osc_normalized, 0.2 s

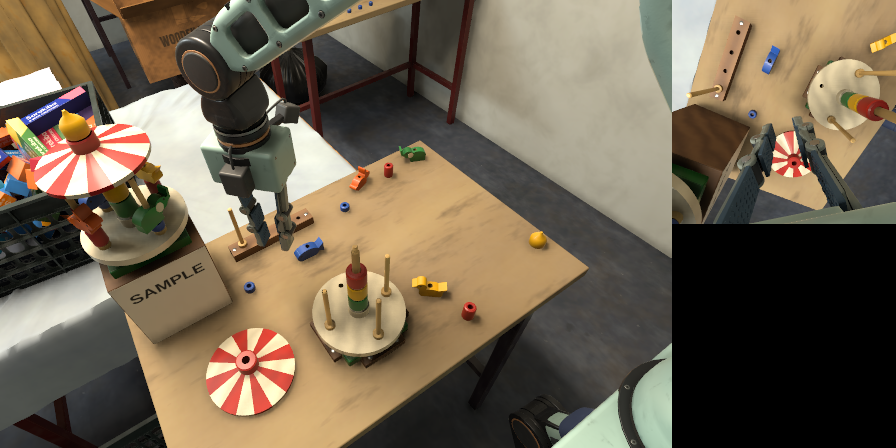R 518 224 182, 0 -1 -100, -76 -65 0, 28. Base. Camera 105 330 656, 59 -31 -75, -53 -85 -7

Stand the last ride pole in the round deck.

[0.285, 0.054, -0.022, 0.000, 0.000, 0.000, 0.60, 0.000, 0.000, 0.000]
